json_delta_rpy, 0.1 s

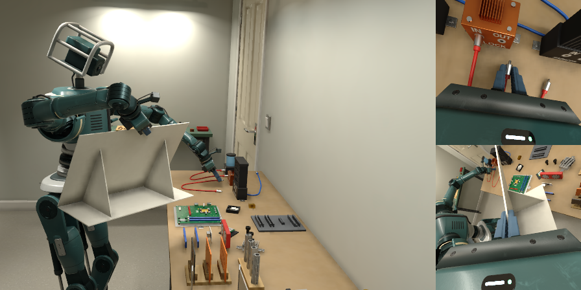R 460 -405 467, 12 78 -61, 70 -50 -51, 3. L 582 481 41, 55 14 -83, 26 -96 1, 13. Base. Camera 891 -1702 740, -14 96 -23, 99 16 5

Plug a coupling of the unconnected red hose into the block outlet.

{"right": {"grip": 0.00}, "left": {"position": {"x": 2.2, "y": 5.0, "z": 0.7}, "rotation": {"roll": 0.0, "pitch": 0.0, "yaw": 0.4}, "grip": 0.00}}
